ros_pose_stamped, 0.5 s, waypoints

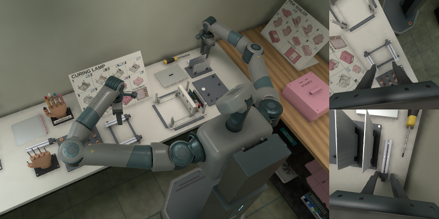R 778 -383 34, 0 -3 -100, 100 -1 0, 44. L 459 359 188, 0 0 -100, -94 35 0, 60. Base. Camera -354 589 1464, 49 -30 -82, -47 -88 4
right_pose: {position: {x: 0.7781, y: -0.3833, z: 0.0343}, orientation: {x: 0.711, y: 0.703, z: -0.010, w: 0.011}}
right_gripper: {position: 0.0444}
left_pose: {position: {x: 0.4588, y: 0.3593, z: 0.1875}, orientation: {x: 0.569, y: -0.822, z: 0.000, w: 0.000}}
left_gripper: {position: 0.0597}
base: {forward: 0.0000, left: 0.0000, turn_left: 0.000}

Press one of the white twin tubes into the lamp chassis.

right_pose: {position: {x: 0.7775, y: -0.3835, z: 0.0193}, orientation: {x: 0.711, y: 0.703, z: -0.009, w: 0.012}}
left_pose: {position: {x: 0.4586, y: 0.3594, z: 0.1876}, orientation: {x: 0.569, y: -0.822, z: 0.001, w: 0.000}}
base: {forward: 0.0001, left: -0.0002, turn_left: 0.000}
